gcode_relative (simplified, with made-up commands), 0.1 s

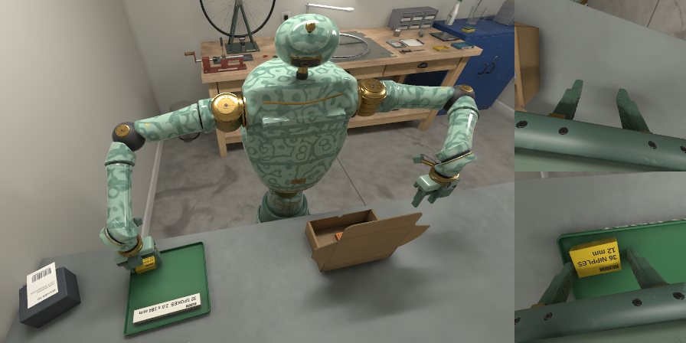R 345 -582 27, -1 -1 -100, -19 98 -1, 77. L 341 386 142, 1 4 -100, -6 100 4, 51. Base. Camera 751 -244 824, -69 9 -72, 16 99 -3

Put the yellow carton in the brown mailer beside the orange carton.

G4 P0
